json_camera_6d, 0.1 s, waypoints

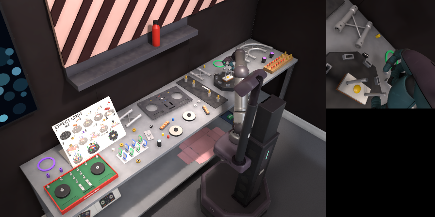R 523 -323 2500, 20 63 75, -59 -53 60, 33, tips 15 13 110, 15 80 110, 7 43 73, -10 40 62, -22 40 57. Base. Camera 1588, -1 -75 -67
{"arm": {"position": [0.523, -0.323, 2.500], "rotation": [-0.781, 0.565, -0.268, -0.593, -0.533, 0.603], "gripper": 0.033, "thumb": [0.015, 0.013, 0.110], "index": [0.015, 0.080, 0.110], "middle": [0.007, 0.043, 0.073], "ring": [-0.010, 0.040, 0.062], "little": [-0.022, 0.040, 0.057]}, "base": [0.000, 0.000, 0.000]}

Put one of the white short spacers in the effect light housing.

{"arm": {"position": [0.523, -0.329, 2.494], "rotation": [-0.780, 0.565, -0.270, -0.594, -0.531, 0.604], "gripper": 0.033, "thumb": [0.015, 0.014, 0.110], "index": [0.015, 0.080, 0.110], "middle": [0.007, 0.044, 0.074], "ring": [-0.010, 0.040, 0.064], "little": [-0.021, 0.039, 0.060]}, "base": [0.000, 0.001, 0.000]}
